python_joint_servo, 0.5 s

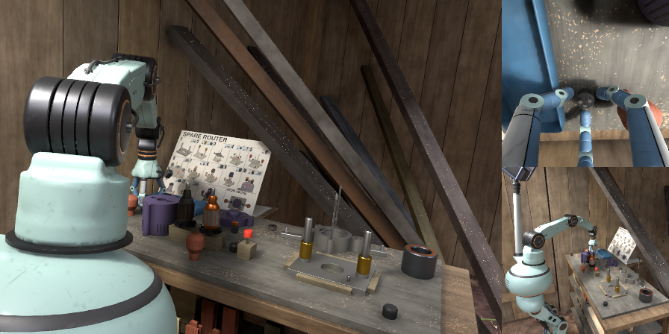R joints -15 65 48 -3 59 -114, 636 178 42, 0 -1 -100, -64 77 -1, 40, tips 0 -28 147, 24 14 146, -24 14 146. Torso joints 277. Base. Camera -543 -317 422, 97 13 -18, 15 -98 9
arm.servo_j([-0.265, 1.138, 0.839, -0.048, 1.034, -1.983])
arm.gripper.move(0.040)
arm.move_thumb(0.000, -0.028, 0.147)
arm.move_index(0.024, 0.014, 0.146)
arm.move_middle(-0.024, 0.014, 0.146)
torso.move(0.277)
base.move(0.000, 0.000, 0.000)

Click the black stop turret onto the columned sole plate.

arm.servo_j([-0.261, 1.145, 0.841, -0.038, 1.022, -1.982])
arm.gripper.move(0.026)
arm.move_thumb(0.000, -0.019, 0.147)
arm.move_index(0.016, 0.009, 0.146)
arm.move_middle(-0.017, 0.010, 0.146)
